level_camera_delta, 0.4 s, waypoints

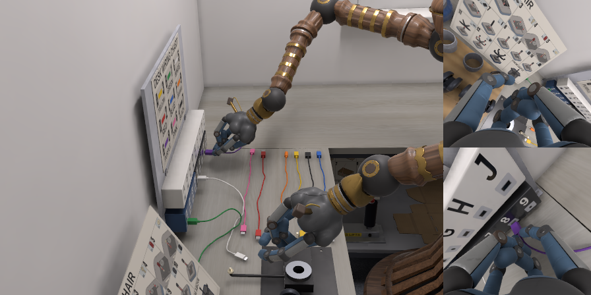R -76 897 1595, -75 66 4, 65 75 -6, 0, tips 0 24 140, 13 8 177, 0 -24 102, -13 8 177. L 54 719 844, -78 63 7, -63 -78 6, 0, tips 0 -23 141, 20 0 178, 0 25 102, -20 0 178. Base. Camera 962, -3 49 87, 100 6 0

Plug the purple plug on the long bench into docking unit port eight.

R480494503500500501500t500511480i480496487m500499510r520495487 L500500500t500489481i500500500m500501511r500500499 B500500500
